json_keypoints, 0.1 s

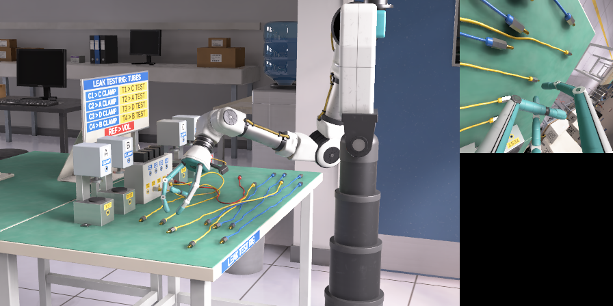R 494 70 53, 22 63 -75, 25 71 66, 49, tips 0 53 154, 17 10 200, -18 9 200. Base. Camera -22 1854 562, 20 -96 -18, -98 -20 0
{"arm": {"points": [467.0, -5.6, 142.5, 485.2, 45.2, 29.9, 502.2, 94.0, 75.8], "thumb": [0.0, 53.1, 154.2], "index": [17.2, 9.7, 199.5], "middle": [-17.6, 9.5, 199.8]}, "base": [0.0, 0.0, 0.000]}

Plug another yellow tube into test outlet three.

{"arm": {"points": [466.6, -1.5, 128.2, 483.8, 49.6, 15.6, 500.2, 98.6, 61.6], "thumb": [0.0, 53.1, 154.1], "index": [17.1, 9.7, 199.6], "middle": [-17.3, 8.9, 199.2]}}
